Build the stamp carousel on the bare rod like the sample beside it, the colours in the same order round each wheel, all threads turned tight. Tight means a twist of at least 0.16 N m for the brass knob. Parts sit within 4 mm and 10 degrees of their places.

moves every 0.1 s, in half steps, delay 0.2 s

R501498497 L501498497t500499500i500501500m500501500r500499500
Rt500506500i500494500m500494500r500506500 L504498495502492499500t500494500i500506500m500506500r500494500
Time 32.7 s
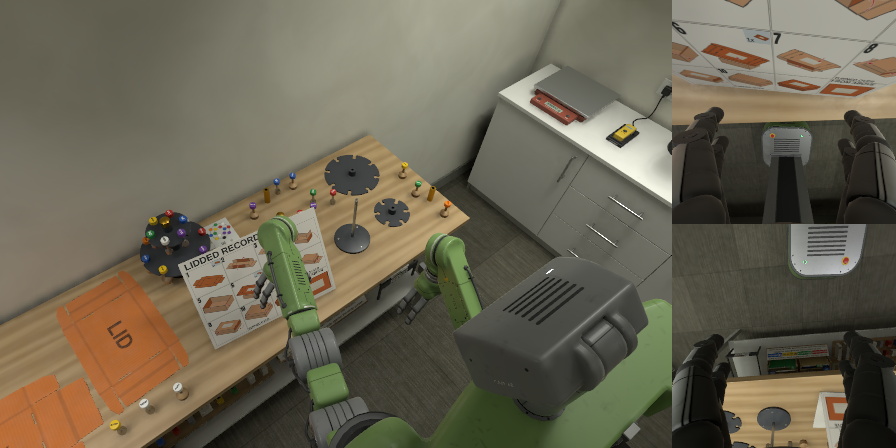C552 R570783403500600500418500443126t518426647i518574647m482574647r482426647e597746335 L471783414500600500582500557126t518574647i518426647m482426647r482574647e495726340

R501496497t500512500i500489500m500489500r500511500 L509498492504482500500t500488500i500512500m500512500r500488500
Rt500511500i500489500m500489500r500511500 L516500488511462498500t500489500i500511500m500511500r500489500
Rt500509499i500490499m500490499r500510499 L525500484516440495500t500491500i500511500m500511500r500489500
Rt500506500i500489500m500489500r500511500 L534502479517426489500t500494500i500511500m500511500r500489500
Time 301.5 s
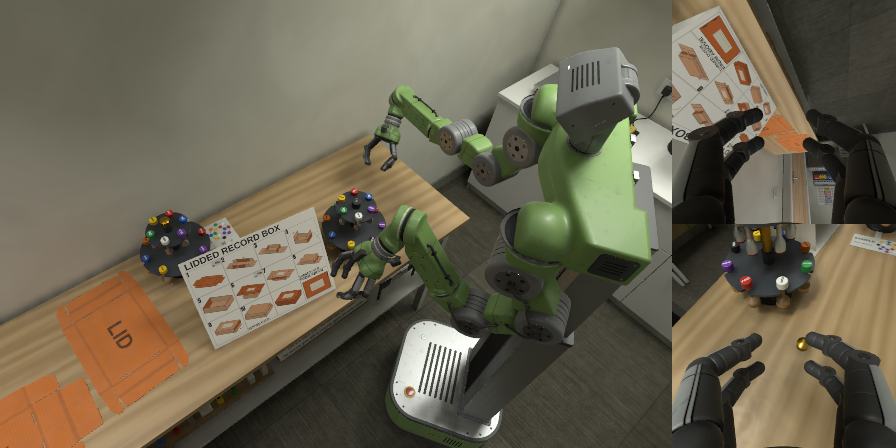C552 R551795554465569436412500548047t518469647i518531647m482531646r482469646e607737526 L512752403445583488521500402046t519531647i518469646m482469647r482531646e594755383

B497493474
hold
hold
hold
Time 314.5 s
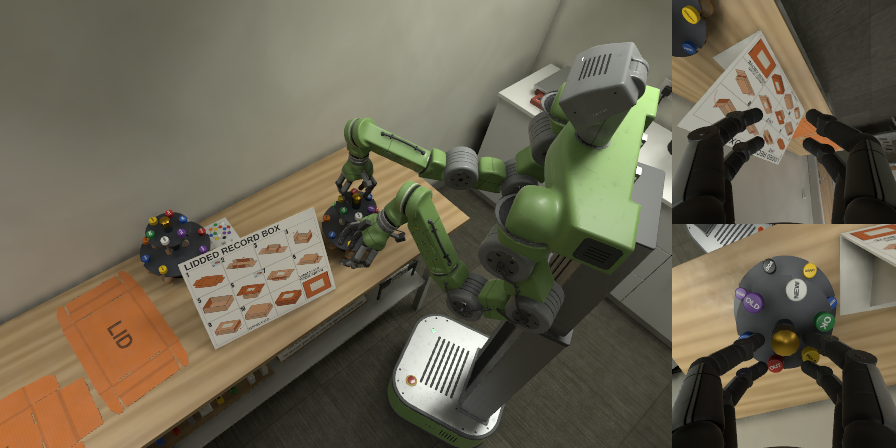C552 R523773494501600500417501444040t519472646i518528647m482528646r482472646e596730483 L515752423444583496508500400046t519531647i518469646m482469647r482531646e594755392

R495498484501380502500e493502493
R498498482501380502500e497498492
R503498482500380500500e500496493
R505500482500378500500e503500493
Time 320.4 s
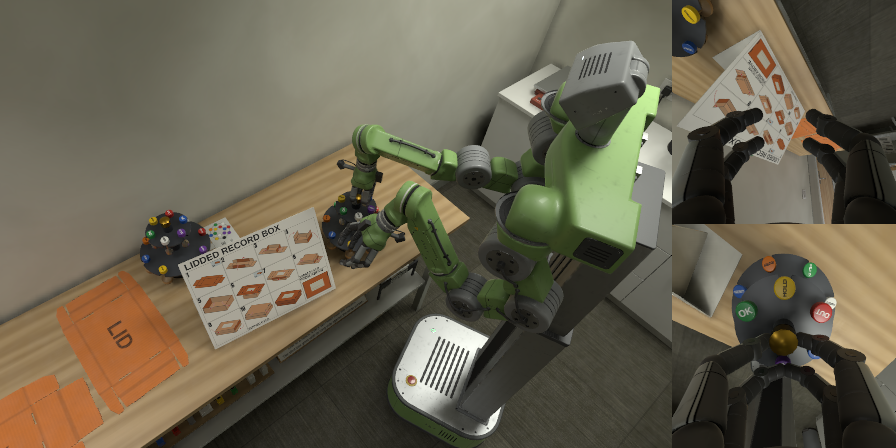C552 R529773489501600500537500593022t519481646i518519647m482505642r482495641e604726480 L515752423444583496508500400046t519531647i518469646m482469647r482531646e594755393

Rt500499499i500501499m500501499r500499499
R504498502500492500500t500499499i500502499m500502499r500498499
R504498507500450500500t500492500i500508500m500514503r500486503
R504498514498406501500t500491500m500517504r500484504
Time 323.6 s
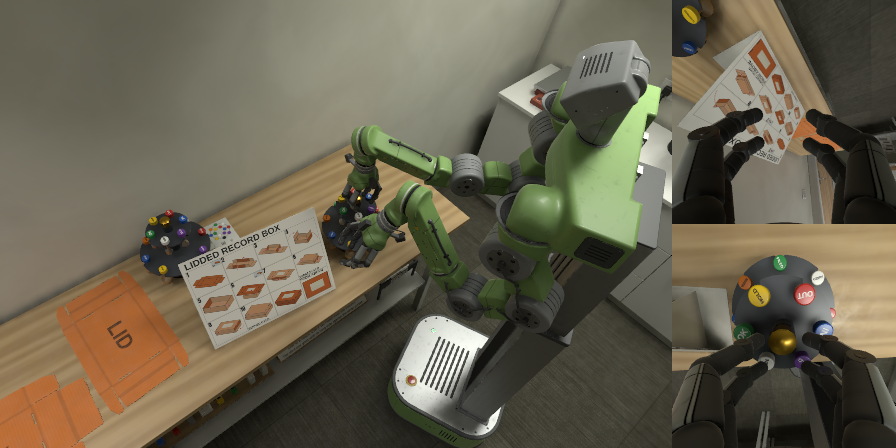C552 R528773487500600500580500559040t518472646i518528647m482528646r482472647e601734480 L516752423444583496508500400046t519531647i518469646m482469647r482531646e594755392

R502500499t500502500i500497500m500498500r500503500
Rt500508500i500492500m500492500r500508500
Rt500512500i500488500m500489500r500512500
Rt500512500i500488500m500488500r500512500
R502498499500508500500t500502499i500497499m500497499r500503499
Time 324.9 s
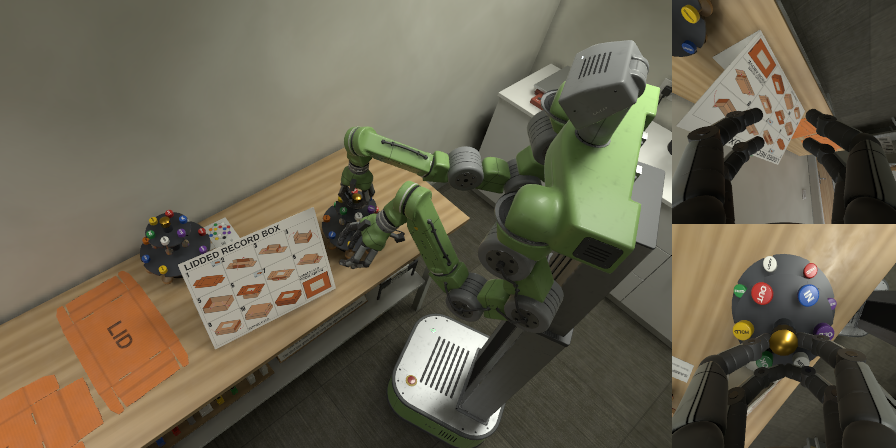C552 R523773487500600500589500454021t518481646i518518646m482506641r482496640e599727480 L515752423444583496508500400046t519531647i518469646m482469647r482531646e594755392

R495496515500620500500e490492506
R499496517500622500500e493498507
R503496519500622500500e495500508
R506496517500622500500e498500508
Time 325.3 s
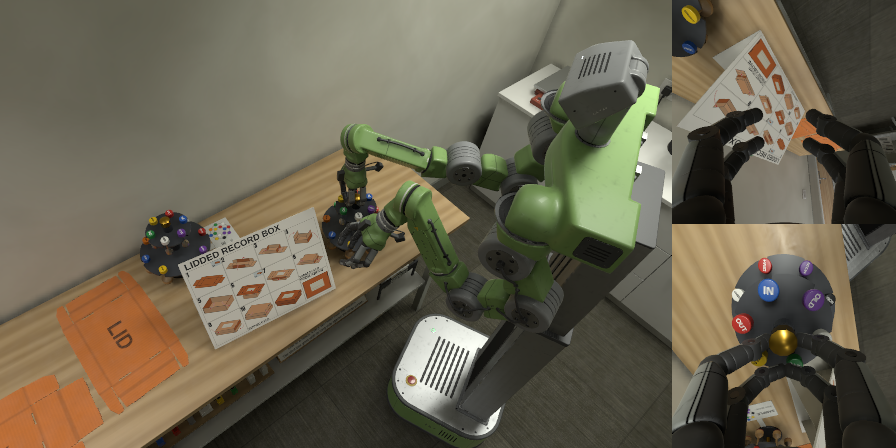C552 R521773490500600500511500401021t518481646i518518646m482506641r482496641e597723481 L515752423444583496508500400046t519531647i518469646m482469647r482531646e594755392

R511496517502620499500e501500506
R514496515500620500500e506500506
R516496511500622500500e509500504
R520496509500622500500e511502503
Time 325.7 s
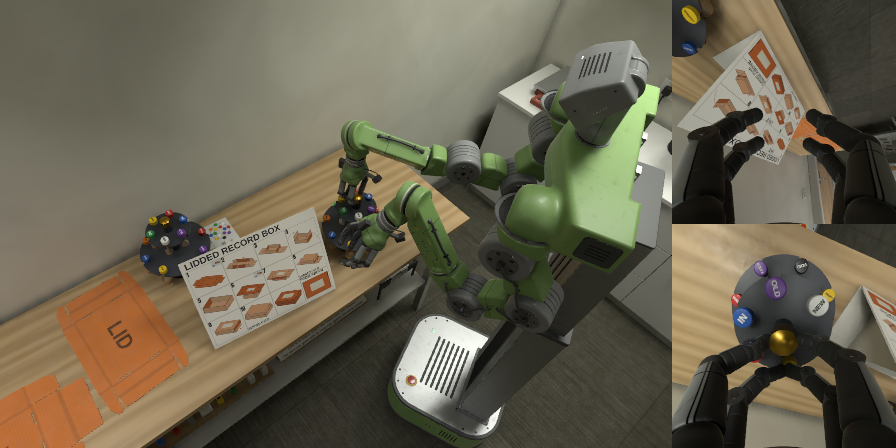C552 R521773493500600500439500421021t518481646i518518646m482506641r482496641e597723482 L515752423444583496508500400046t519531647i518469646m482469647r482531646e594755392

R521496503500620500500e513502501
R522496501500620500500e512504500
R521496496500622500500e511506498
R521496492500622500500e511506498
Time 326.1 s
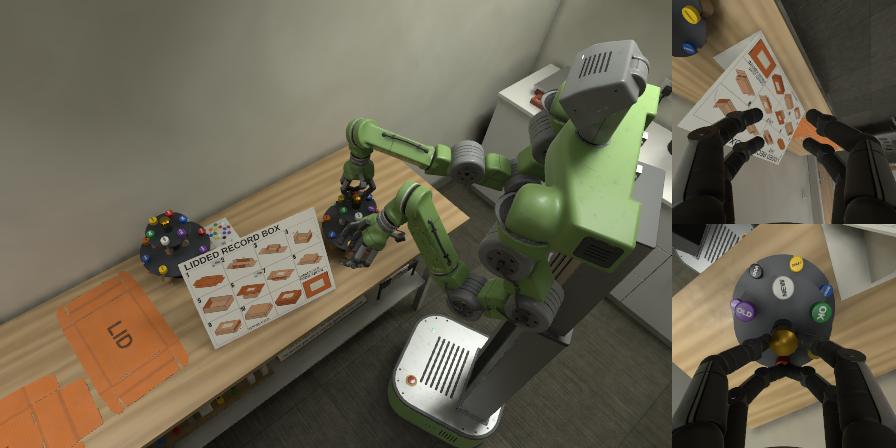C552 R525773495500600500400500497021t518482646i518519646m482506641r482496641e600724483 L515752423444583496508500400046t519531647i518469646m482469647r482531646e594755392

R519496488499620498500e510504496
R515496486499620498500e507504496
R511496484500622500500e506504494
R510496482500622500500e506504494
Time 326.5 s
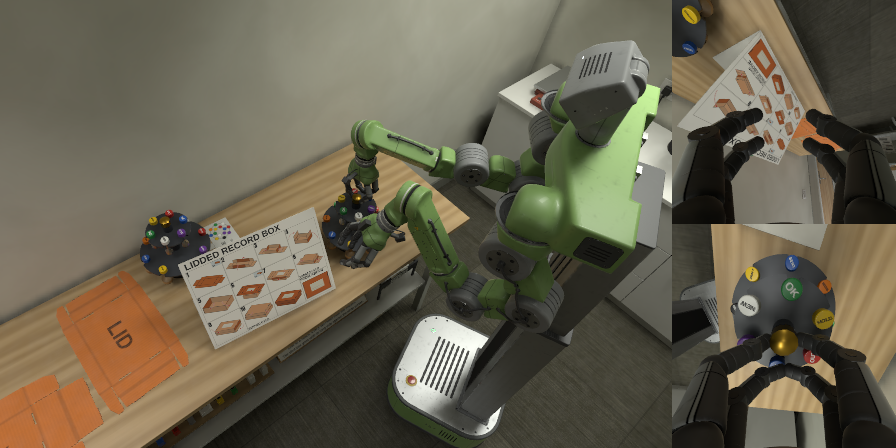C552 R528773494500600500434500575021t518482646i518519646m482506641r482496641e603726482 L515752423444583496508500400046t519531647i518469646m482469647r482531646e594755392

R505496482500622500500e501498494
R501496483500614500500e500496496
R501496490498572501500e499498498
R502496496498528501500e500500500
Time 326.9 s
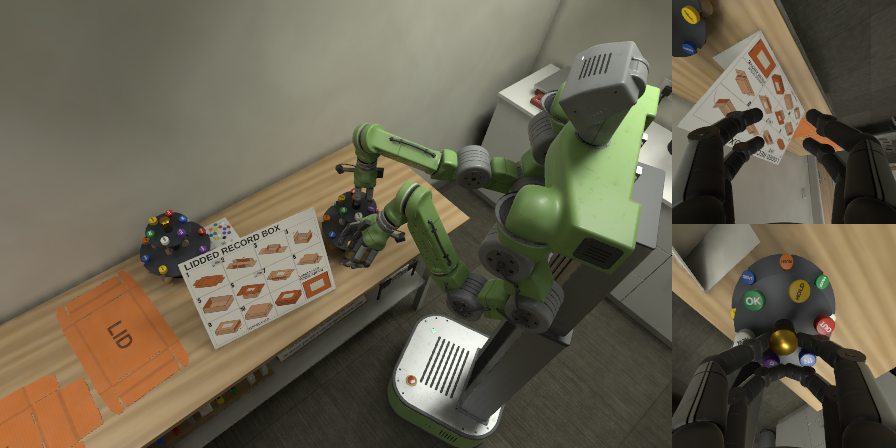C552 R530773490501600500516500599021t518482646i518519646m482506641r482496641e604726481 L515752423444583496508500400046t519531647i518469646m482469647r482531646e594755392

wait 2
Rt500524489i499466483m500479488r500520488
Rt500508497i500487496m500492497r500507497
Rt500499500i500500501m500501500r500499500
Rt500499500i500501500
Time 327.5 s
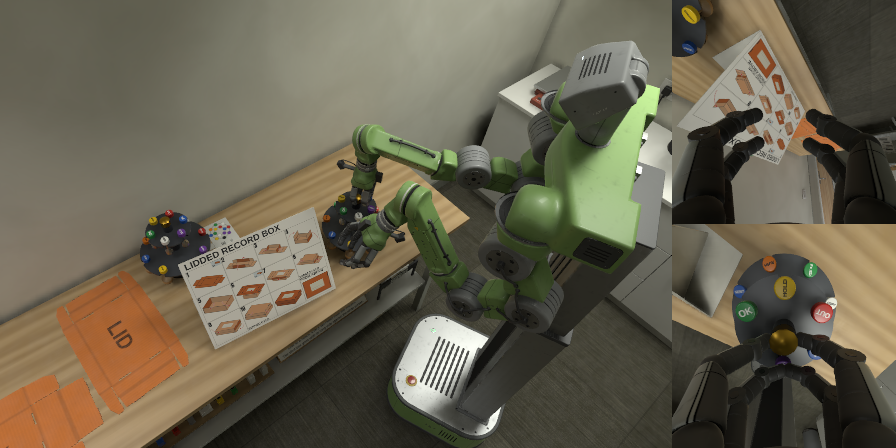C552 R529773489501600500537500593022t518481646i518519646m482506641r482496641e604726480 L515752423444583496508500400046t519531647i518469646m482469647r482531646e594755392

Rt500499499i500502499m500501499r500499499
R503498501500492500500t500499499i500502499m500501499r500499499
R504498507500452500500t500495499i500505499m500508501r500492501
R504498514500408500500t500492500i500507500m500515503r500484504
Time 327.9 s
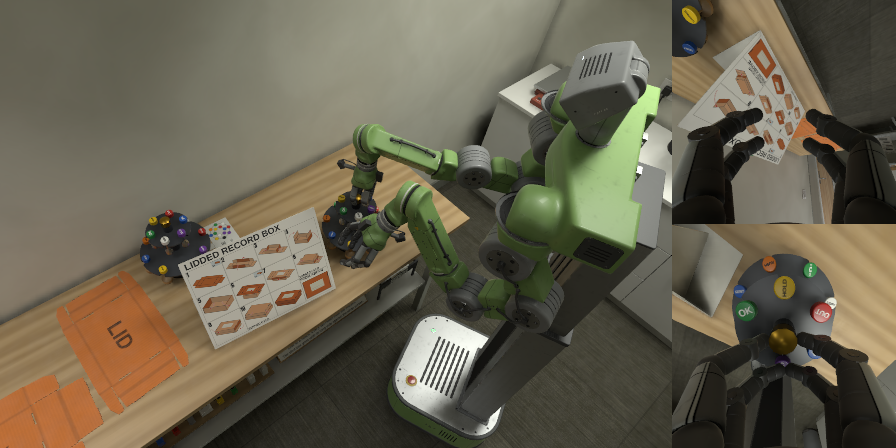C552 R529773489500600500536500593027t518478646i518521646m482508642r482493641e604726480 L516752423444583496508500400046t519531647i518469646m482469647r482531646e594755392

R502500518500384500500t500494501i500505500m500515504r500483505
R497498518500378500500t500499501m500512504r500487504
R493500516500378500500m500507502r500493502
R492500514498380501500r500496501
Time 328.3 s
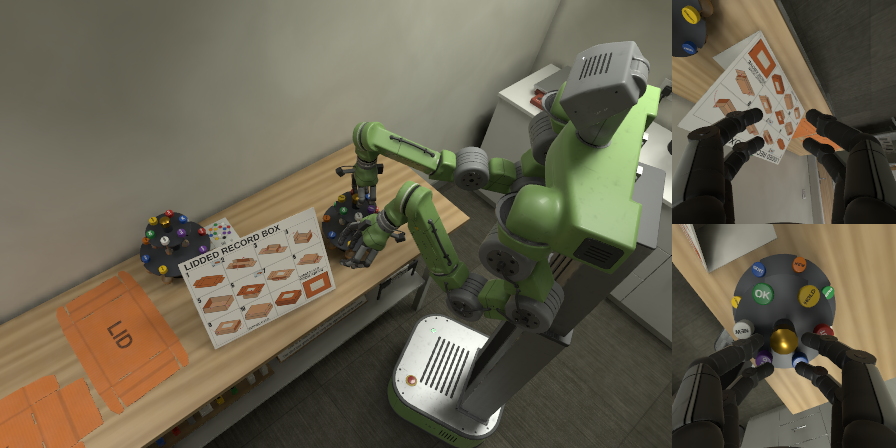C552 R529773492501600500471500596041t518471646i518527646m482522645r482478645e603728481 L516752423444583496508500400046t519531647i518469646m482469647r482531646e594755393

R488500510498380501500e485502507
R486500509500378500500e484494505
R485498502501380502500m500501500e482498502
R486498500501380502500e482500502
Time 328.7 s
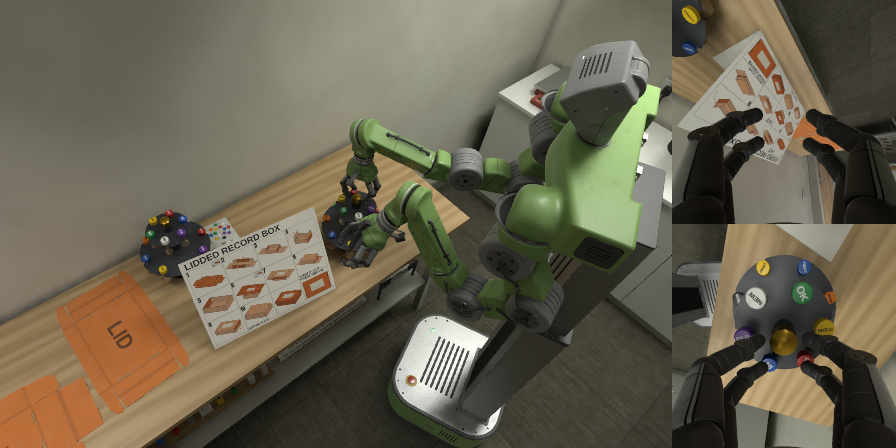C552 R527773495500600500408500539039t518472647i518528646m482527646r482473647e600731483 L515752423444583496508500400046t519531647i518469646m482469647r482531646e594755392

R485498495500378500500
R486498492500378500500
R488500489500380500500e486502497
R491500486500380500500e490496495
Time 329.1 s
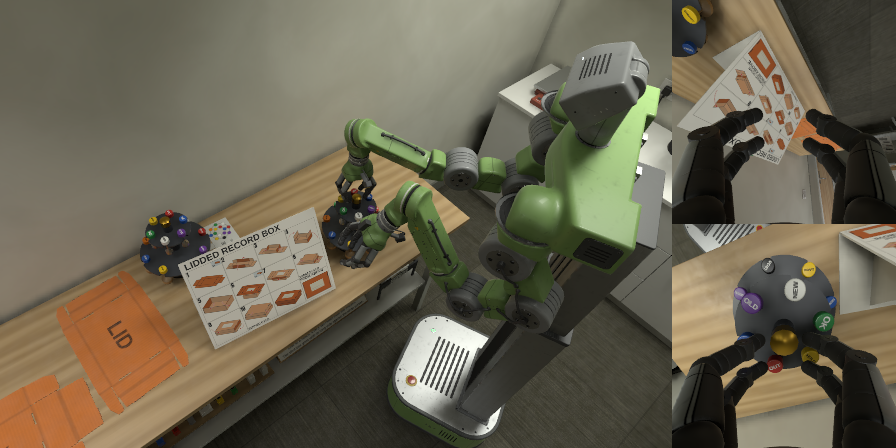C552 R523773495500600500412500453039t518472647i518528646m482528646r482473647e597731483 L516752423444583496508500400046t519531647i518469646m482469647r482531646e594755393

R494498483500380500500e492498495
R498500482498378501500e496502493
R503498482498378501500e500502493
R505500482500380500500e503502493
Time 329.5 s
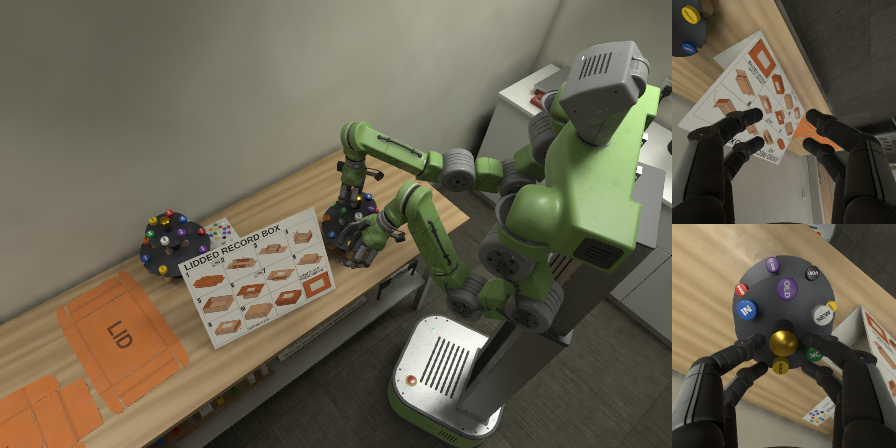C552 R521773491500600500479500402039t518472647i518528646m482528646r482473647e595731482 L515752423444583496508500400046t519531647i518469646m482469647r482531646e594755392

R508500483501380502500e506504491
R512500485500378500500e510502494
R516498488500378500500e513502494
R520498490500380500500e514502496
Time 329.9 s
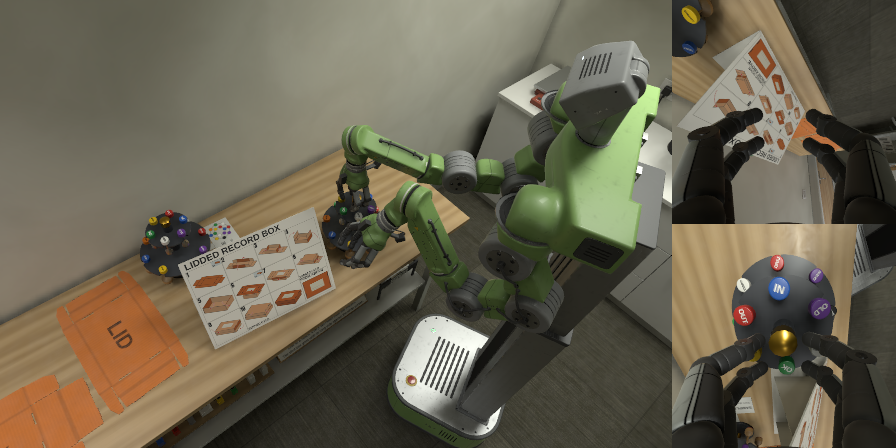C552 R522773488500600500562500422039t518472647i518528646m482528646r482473647e595731480 L515752423444583496508500400046t519531647i518469646m482469647r482531646e594755392

R521498496500380500500e518502498
R521500499500380500500e516498499 Le500502500
R521500503500380500500
R518500505500388500500
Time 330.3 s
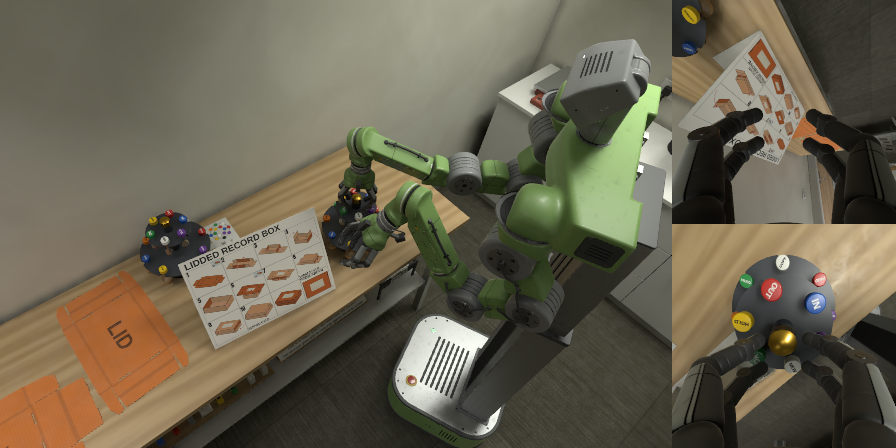C552 R525773486500600500600500498039t518472647i518528646m482528646r482473647e599732479 L516752423444583496508500400046t519531647i518469646m482469647r482531646e594755392

R512498504500426500500
R506500501
hold
hold
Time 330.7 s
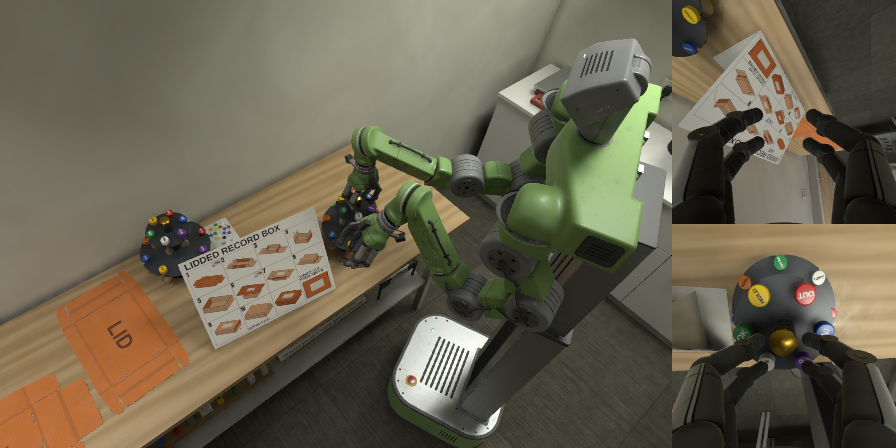C552 R528773487500600500580500560039t518472647i518528646m482528646r482473647e601734480 L515752423444583496508500400046t519531647i518469646m482469647r482531646e594755392

hold
hold
hold
R502500499
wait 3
Rt500505500i500495500m500495500r500506500
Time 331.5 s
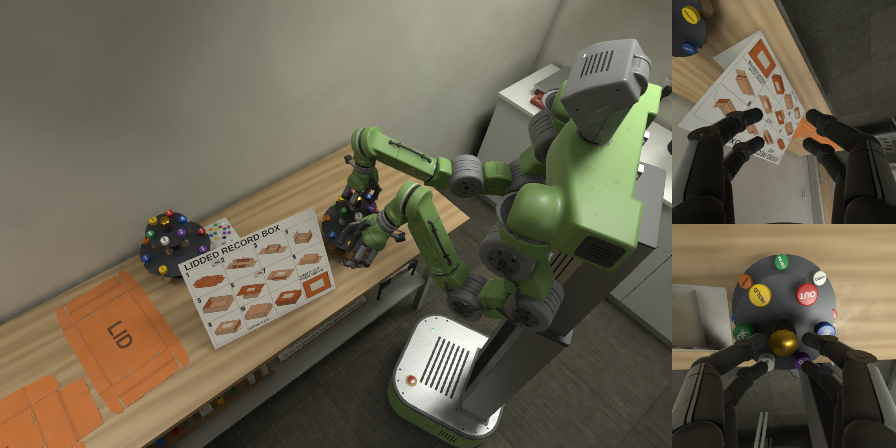C552 R528773487500600500581500559039t518472647i518528646m482528646r482473647e601734480 L515752423444583496508500400046t519531647i518469646m482469647r482531646e594755392

R503500501t500511500i500490500m500489500r500511500
Rt500512500i500489500m500489500r500512500
R502498499500508500500t500511500i500489500m500488500r500511500
R496498498500548500500t500506497i500492497m500494497r500507497
R490500495500592500500t500518491i500474488m500480490r500521489
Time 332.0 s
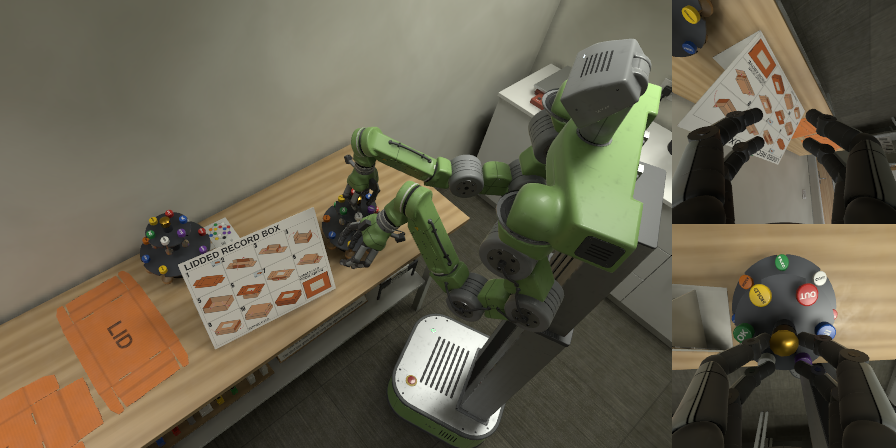C552 R527773487500600500582500557026t518480648i518522648m482516647r482485647e601734480 L515752423444583496508500400046t519531647i518469646m482469647r482531646e594755392

R486500497500616500500t501528484i500461477m500469480r500532479
R484498501500620500500t501530483i500460475m500471481r500528480
R484496505500620500500t501532483i500458475m500473483r500527482
R486496509501622502500
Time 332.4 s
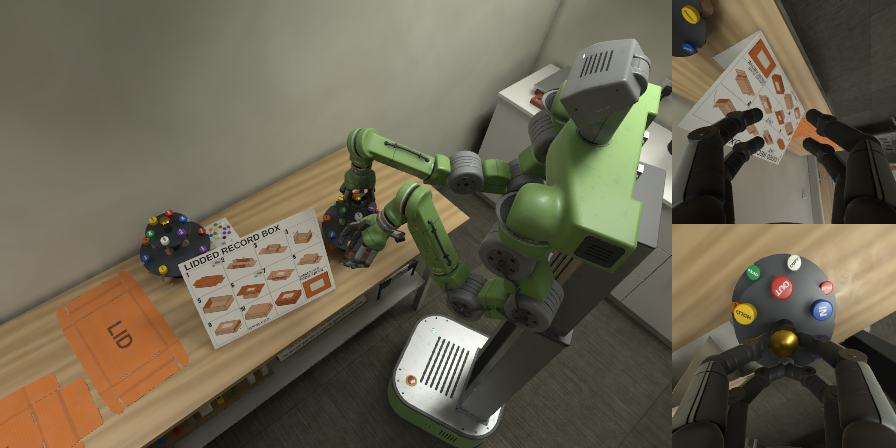C552 R525774486500600500600500497022t518482646i518519646m482506641r482496641e600731479 L515752423444583496508500400046t519531647i518469646m482469647r482531646e594755392

R490496514501622502500
R493496516501622502500
R496496517500620500500e493492507
R500496519500620500500e493504507
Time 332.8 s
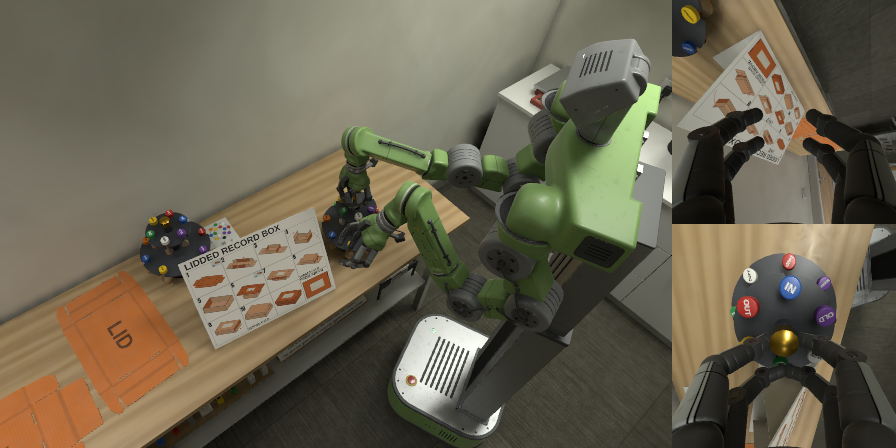C552 R521774488500600500561500421021t519482646i518519646m482506641r482496641e597725480 L515752423444583496508500400046t519531647i518469646m482469647r482531646e594755392

R504496518500622500500e498502508
R509496518500622500500e501498506
R512496516500620500500e504500507
R516496514502620499500e506502506
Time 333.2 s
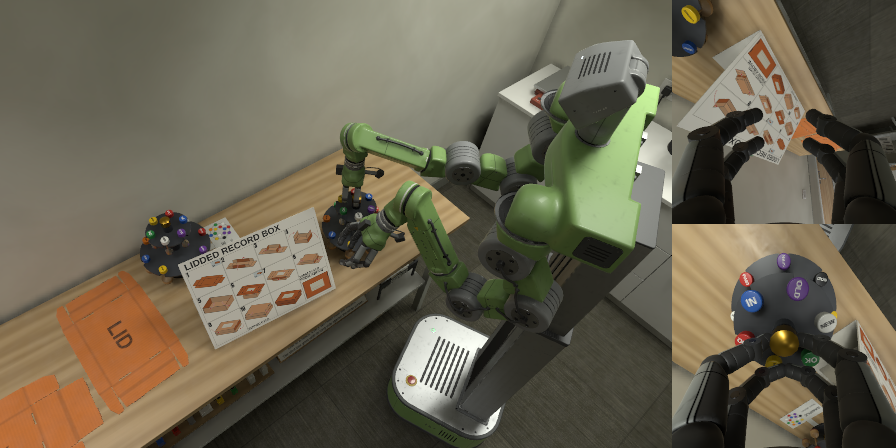C552 R520774492500600500477500403021t519482646i518519646m482506641r482496641e597724482 L515752423444583496508500400046t519531647i518469646m482469647r482531646e594755392

R519496512502622499500e509504504
R521496508500620500500e511502503
R523496502500620500500e513504501
R522496498500620500500e513504499
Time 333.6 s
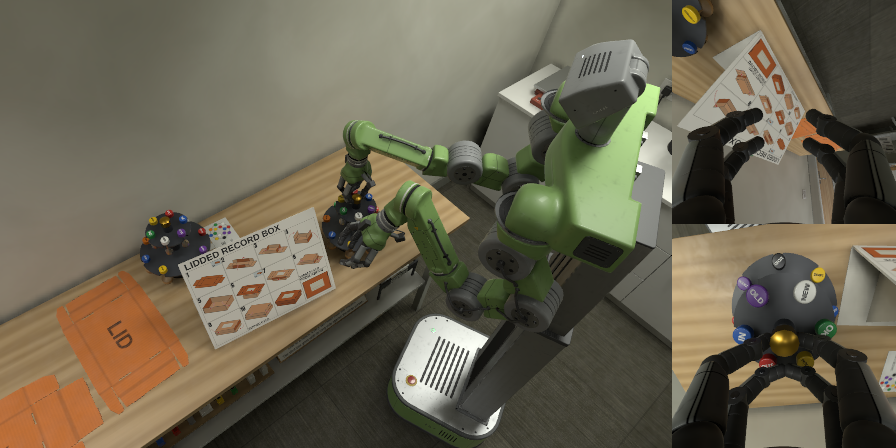C552 R523774495500600501411500455021t519482646i518519646m482506641r482496641e598724483 L515752423444583496508500400046t519531647i518469646m482469647r482531646e594755392

R520496494500620500500e513506499
R521496492500620500500e512506497
R518496487500620500500t499531484i501457474e510506496
R514498484500620500500e507506496
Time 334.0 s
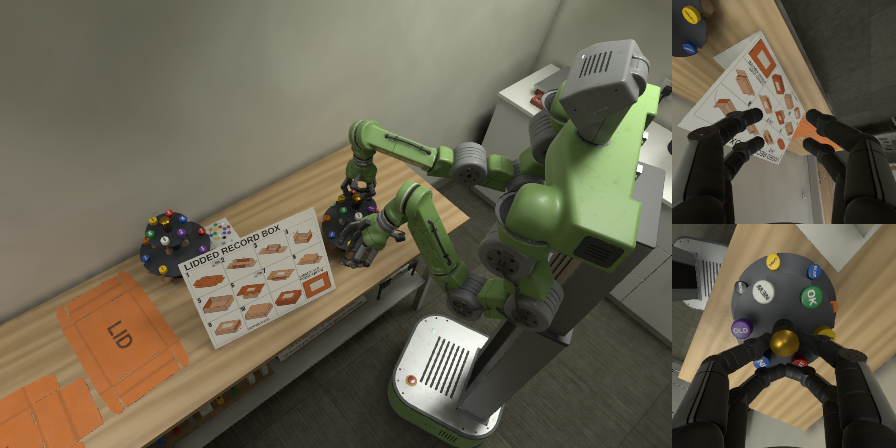C552 R527774495500600501408500540021t519483646i518520646m482506641r482496641e602725482 L516752423444583496508500400046t519531647i518469646m482469647r482531646e594755392

R511498484498622501500e507502496
R508496483498622501500e504500495
R504496481500622500500e500500496
R501498483500614500500e497496495
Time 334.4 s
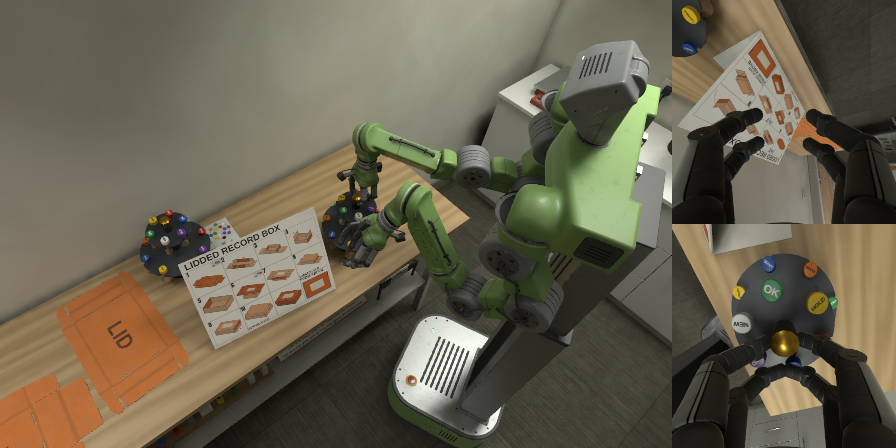C552 R530774491500600500483500599021t517482646i518519646m482506641r482496641e604727481 L516752423444583496508500400046t519531647i518469646m482469647r482531646e594755393

R500498488500572500500
R502496496500528500500
hold
hold
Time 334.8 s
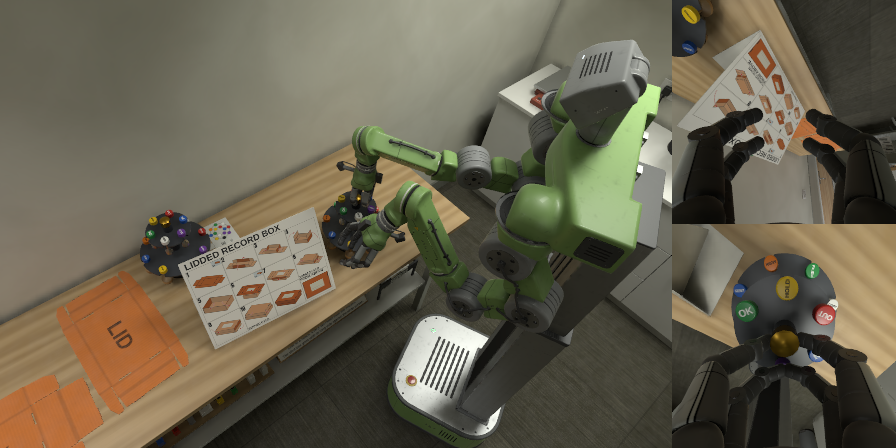C552 R529774489501600500536500593021t517483646i518519646m482506641r482496641e604726480 L515752423444583496508500400046t519531647i518469646m482469647r482531646e594755392

Rt501524489i500466483m500479488r500521488
Rt500508497i500487496m500492497r500508497
Rt500499500i500500501m500501500r500499500
Rt500499500i500501500
Rt500499499i500502499m500501499r500499499
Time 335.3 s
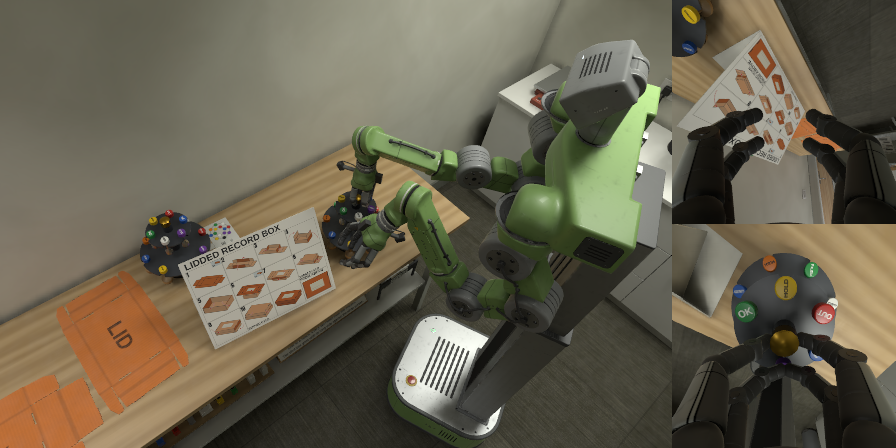C552 R529774489501600500536500593022t518482646i518520646m482506642r482495642e604726480 L515752423444583496508500400046t519531647i518469646m482469647r482531646e594755392

R503498501500492500500t500499499i500502499m500501499r500499499
R504498507500454500500t500495499i500505499m500508501r500492501
R504498514498414501500t501492500i500508500m500515503r500484503
R503500517498392501500t501494500i500506500m500515504r500483504
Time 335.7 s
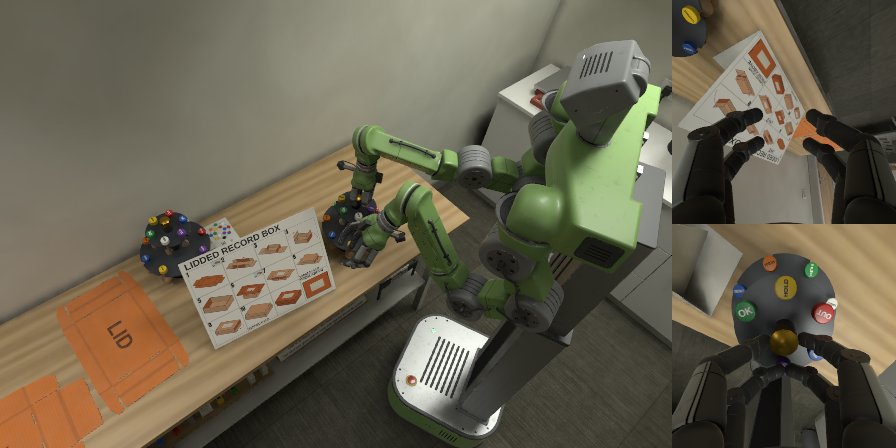C552 R529774489501600500535500594028t517479646i518522646m482508641r482493641e604726480 L516752423444583496508500400046t519531647i518469646m482469647r482531646e594755393

R499498517500388500500t501498501i500502501m500511504r500487504e488526507 Le498498501
R496498517500386500500m500507502e484524508 Le500496500
R492498514500386500500r500496501
R490498511500386500500e484500505
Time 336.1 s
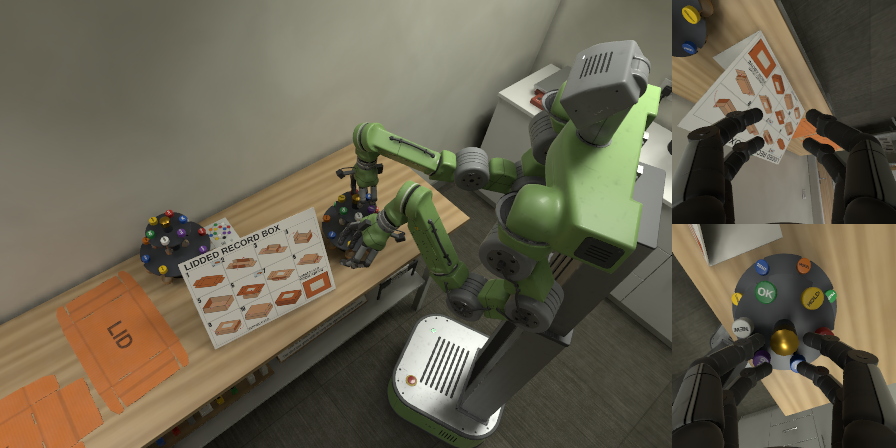C552 R529774492500600500465500594041t518472646i518529646m482524645r482476645e603730481 L516752423444583496508500400046t519531647i518469646m482469647r482531646e594755392

R488498507500386500500
R486498504501388502500e483498503
R485500502500388500500e483504503 Le498498501
R485498498500386500500e482502502 Le498496501
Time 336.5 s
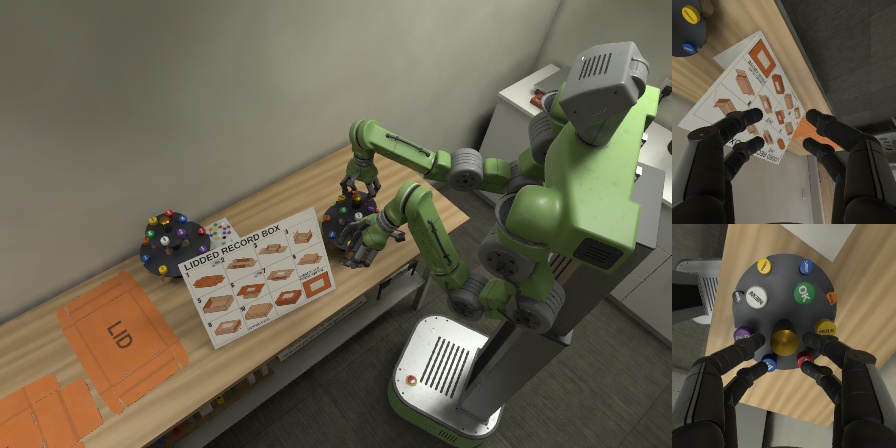C552 R526773495501600500404501528040t519472647i518528647m482527646r482473646e599731483 L515752423444583496508500400046t519531647i518469646m482469647r482531646e594754392

R485498495500386500500
R487498491500388500500e487502499
R491500489498386501500e491498496
R491498486498386501500
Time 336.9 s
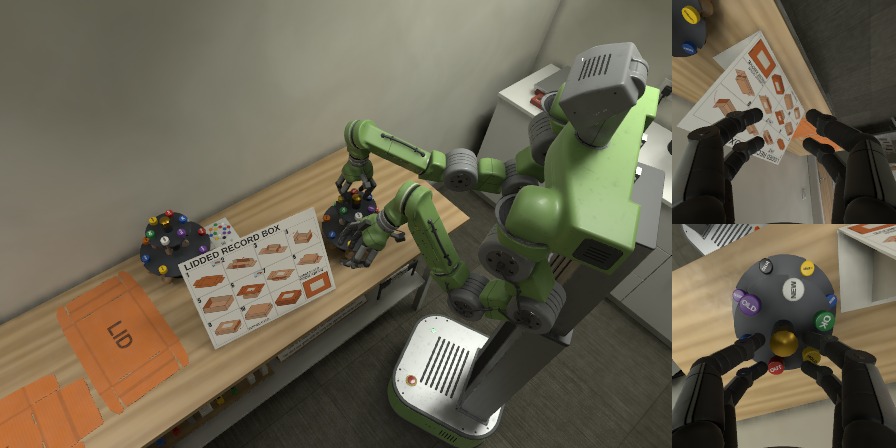C552 R523773495500600501409501458040t519472647i518528647m482527646r482472646e596732483 L515752423444583496508500400046t519531647i518469646m482469647r482531646e594754392

R495498484501388502500e492502495
R499498484501388502500e499500494
R501500483500388500500e499502494
R505500482500386500500e501502494
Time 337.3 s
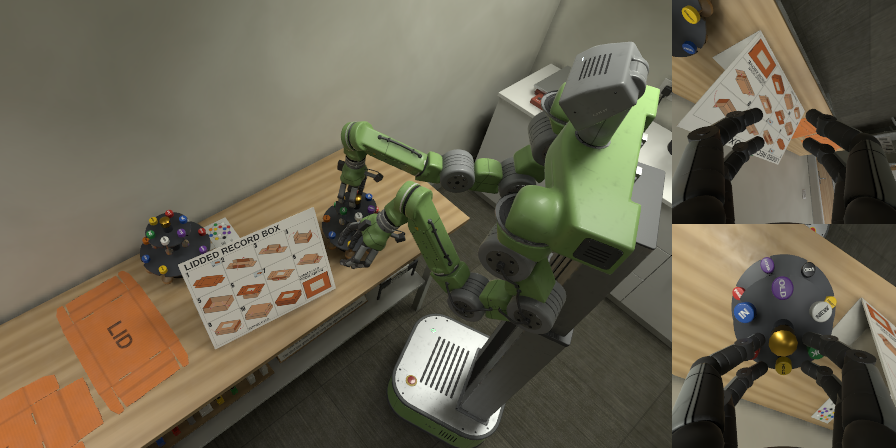C552 R521773492500600500470500405040t519472647i518528647m482527646r482472646e595732482 L516752423444583496508500400046t519531647i518469646m482469647r482531646e594754392

R508498483500386500500e506498494 Le495504503
R512498485500386500500e508496495
R514500489500394500500e510498496
R510498494500432500500e506498499
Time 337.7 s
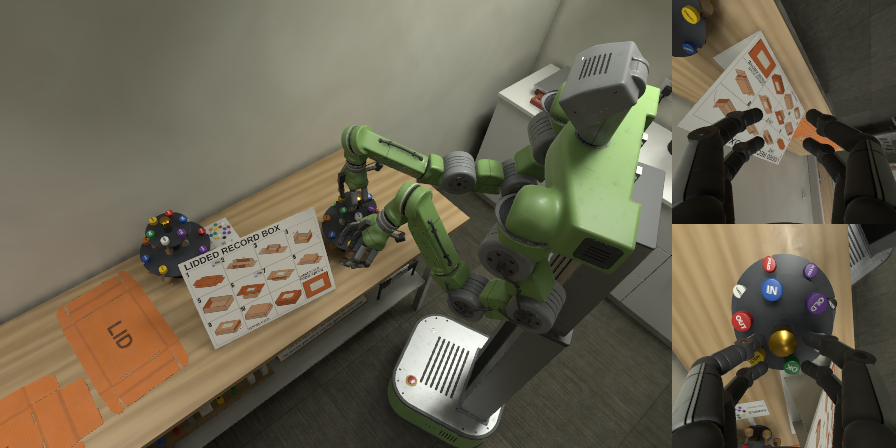C552 R521774488500600500558500419040t519472647i518528647m482527646r482472646e596732480 L515752423444583496508500400046t519531647i518469646m482469647r482531646e594755392

hold
hold
hold
Rt500506500i500494500m500495500r500505500
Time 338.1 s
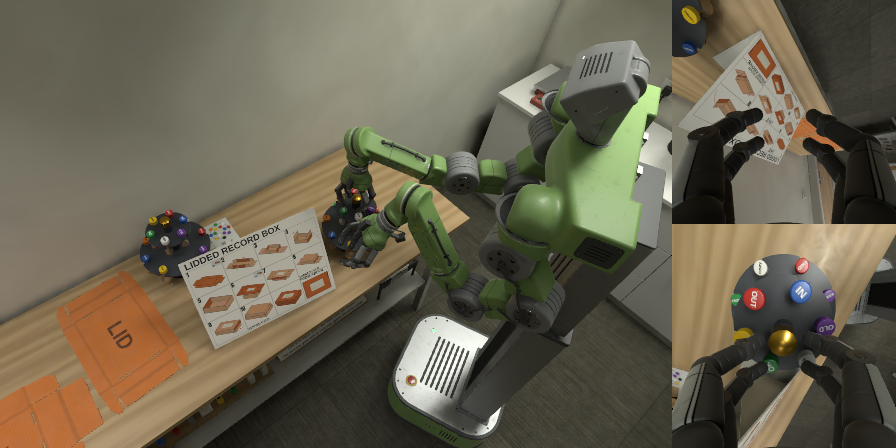C552 R523773487500600500586500448040t519472647i518528647m482527646r482472646e597732480 L516752423444583496508500400046t519531647i518469646m482469647r482531646e594754392

R503500501t500512500i500488500m500490500r500511500
Rt500513499i500487499m500489500r500512500
R503498501500506500500t500505500i500488500m500489500r500512500
R498498504500544500500t500507497i500491497m500494498r500506498
R494498509500586500500t500519491i500474487m500480490r500520489
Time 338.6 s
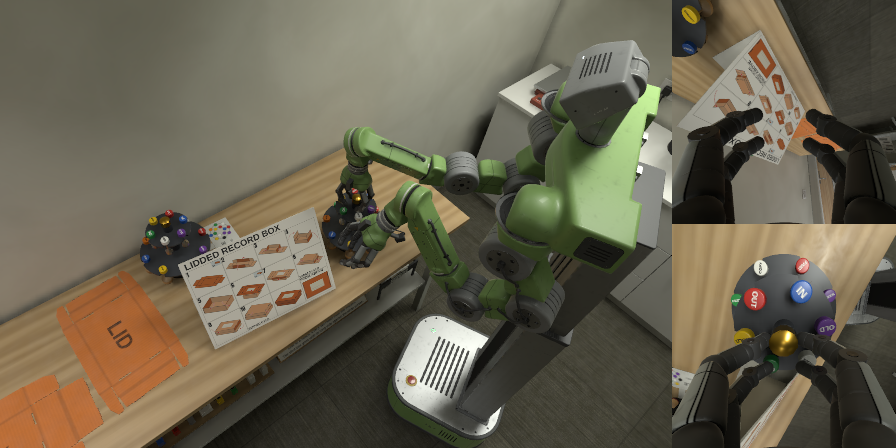C552 R523774487500600500585500448024t519480648i518520648m482518646r482483647e597732480 L515752423444583496508500400046t519531647i518469646m482469647r482531646e594754392

R491500513500606500500t500530484i500461476m500469480r500531479
R495498515501610502500t500533482i500458473m500471480r500529480
R498496515501610502500m500475484r500524484
R501496516500610500500t500531483m500476485r500524485
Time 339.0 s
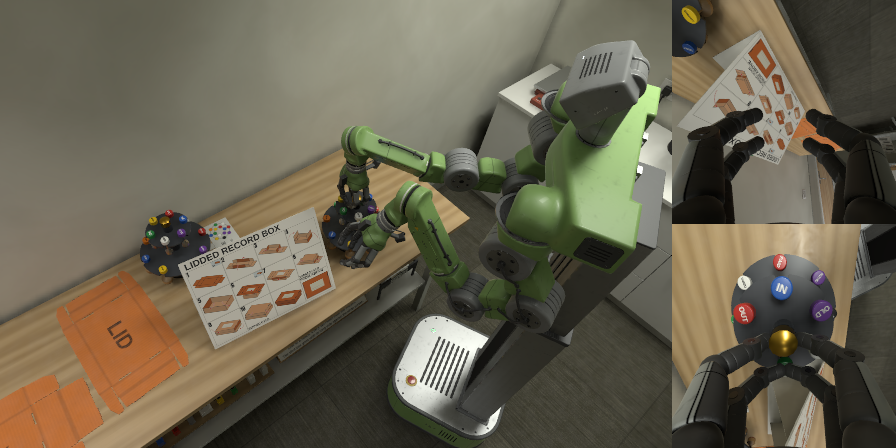C552 R521774489500600500540500408021t519481646i518519647m482505641r482495640e596727481 L515752423444583496508500400046t519531647i518469646m482469647r482531646e594754392

R505496516500610500500
R508496516501610502500e504492507
R511498514501610502500e506502506
R513496513500610500500e506502506
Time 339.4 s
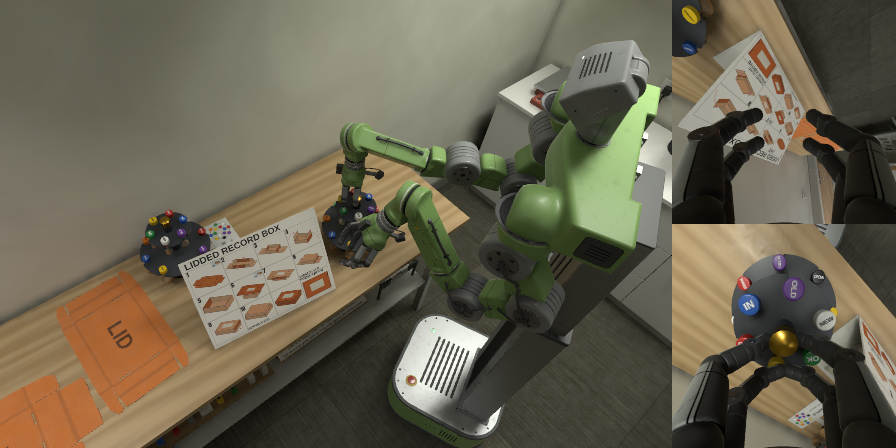C552 R521774492500600500462500408021t518482646i518518647m482505641r482496640e597723482 L515752423444583496508500400046t519531647i518469646m482469647r482531646e594754392

R515498509500610500500e508500505
R517498508500610500500e509502504
R519496504500610500500e510504501
R519498500500608500500e510502501
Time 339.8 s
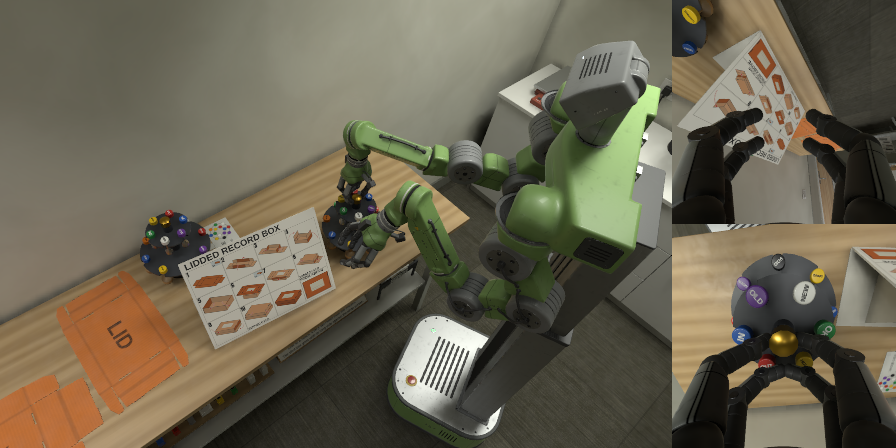C552 R523774495500600500411500454021t518482646i518518647m482505641r482496640e599724483 L516752423444583496508500400046t519531647i518469646m482469647r482531646e594754392

R518498498500602500500e509502499
R517498497500592500500e509504499
R514498496500576500500e506504499
R511498495500562500500e504500500
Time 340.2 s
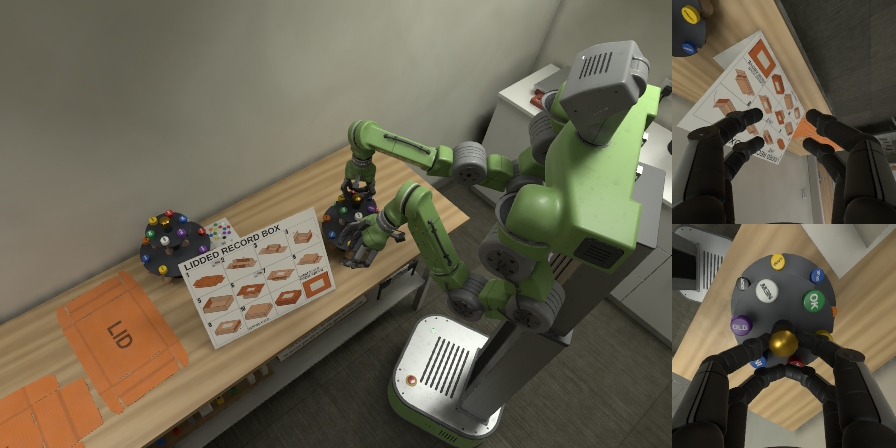C552 R526774495500600501404500529021t518482646i518519647m482505641r482496640e602725482 L515752423444583496508500400046t519531647i518469646m482469647r482531646e594754392

R508498497500544500500e502500499
R506496499500528500500e498500501
R503498501500498500500
hold
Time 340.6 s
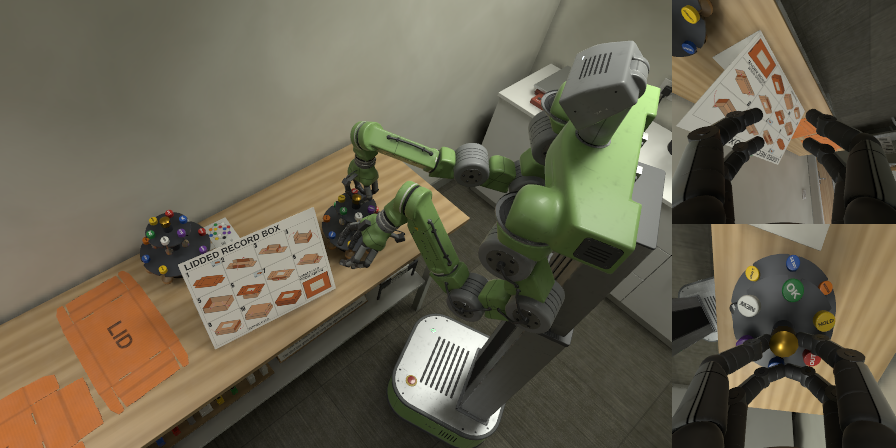C552 R528774494500600501427500568021t517481646i518519647m482505641r482496640e603725482 L515752422444583496508500400046t519531647i518469646m482469647r482531646e594754392

hold
hold
hold
R504498500500514500500t502531484i499458474
R506498499498526501500i499458474e503502501
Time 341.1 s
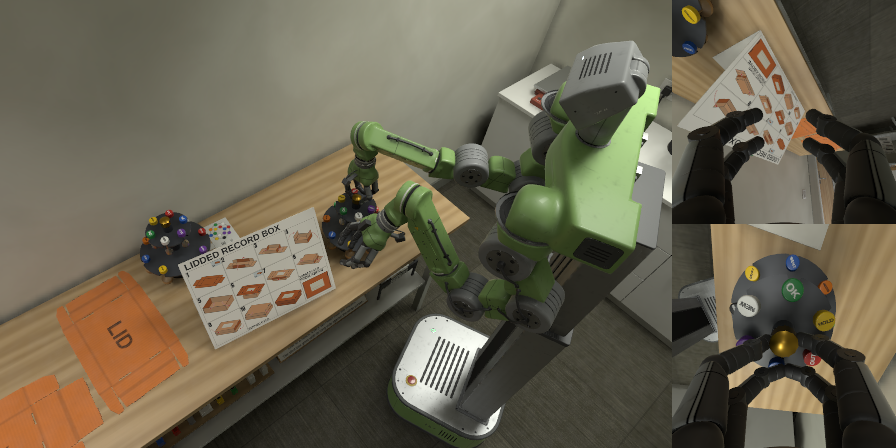C552 R528774494500600501425500567021t517482646i518519647m482505641r482496640e603726482 L515752423444583496508500400046t519531647i518469646m482469647r482531646e594754392

R506498499498530501500i498458473
R506498499498530501500i498457473
R506498499500520500500i498457473
Ri498457473
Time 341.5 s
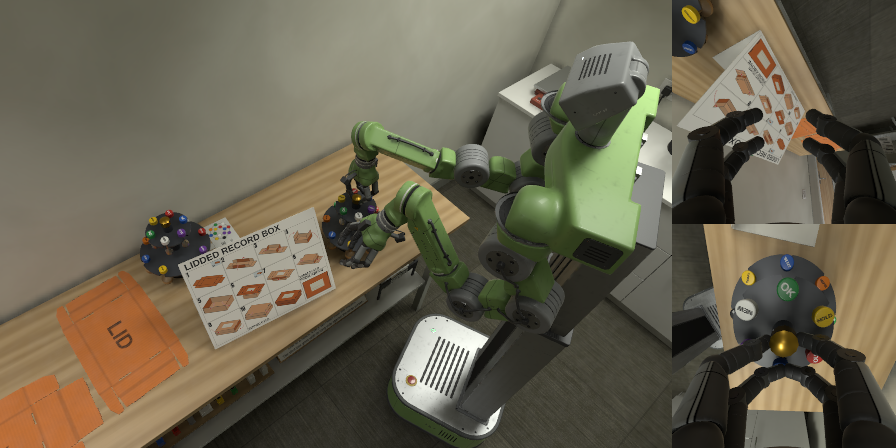C552 R528774494500600500436500577022t516481646i518519647m482505641r482496640e604726482 L515752423444583496508500400046t519531647i518469646m482469647r482531646e594755392

R497498495i498458474
Ri498458474
Rt501524489i498467483m500481489r500519489
Rt500508497i499488496m500493497r500507497
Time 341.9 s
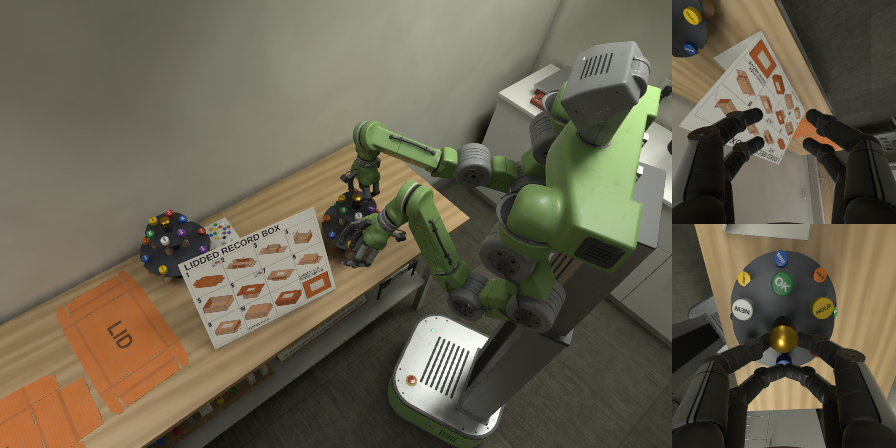C552 R530774494500600500441500581020t518482646i518518646m482505641r482496640e604726482 L516752423444583496508500400046t519531647i518469646m482469647r482531646e594755392

Rt500499500i500500501m500501500r500499500
Rt500499500i500501500
Rt500499500i500501500m500501500r500499500
Ri500502500m500501500r500499500
R501498497500496500500t501496499i500505499m500508501r500492501
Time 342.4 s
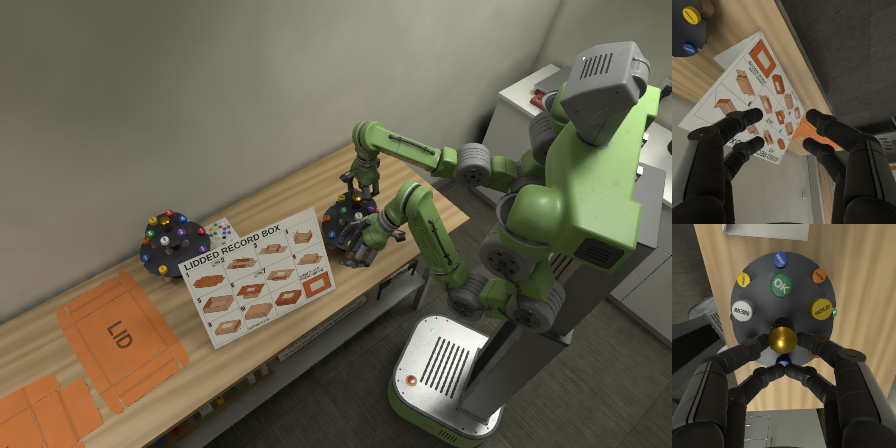C552 R529774494500600500441500581025t518479647i518520647m482507641r482494641e604726482 L516752423444583496508500400046t519531647i518469646m482469647r482531646e594755392

R501496502500478500500t501492499i500508499m500515503r500485503
R500496504500460500500m500515504r500484504
R500498504500468500500t500498500i500503500m500512503r500487503
Rm500507502r500492502
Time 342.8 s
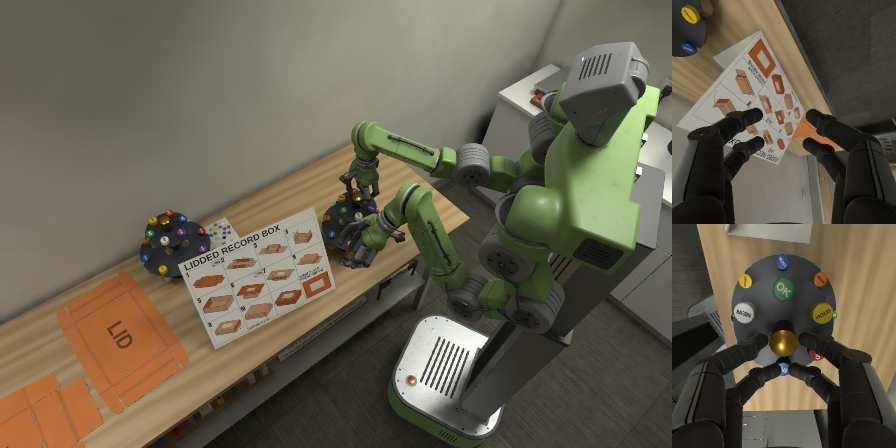C552 R528773494500600500433500574039t518472646i518527646m482518644r482483643e603726482 L515752422444583496508500400046t519531647i518469646m482469647r482531646e594755392

hold
Rm500502501r500498501
Rt500502500i500498500m500498500r500501500
R502500499t500507500i500492500m500492500r500507500
